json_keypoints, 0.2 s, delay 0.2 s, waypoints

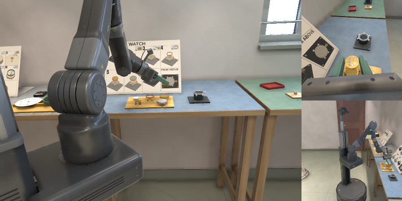R 564 210 100, 76 -33 -57, -40 -92 0, 38. Base. Camera -140 -561 403, 58 73 -36, 77 -63 -4
{"arm": {"points": [473.0, 249.7, 168.0, 575.3, 236.8, 100.0, 552.1, 183.7, 100.0]}, "base": [0.0, 0.0, 0.000]}

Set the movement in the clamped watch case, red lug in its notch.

{"arm": {"points": [531.3, 237.7, 162.5, 624.2, 193.7, 94.4, 586.9, 151.0, 94.7]}, "base": [-0.2, 0.2, 0.000]}
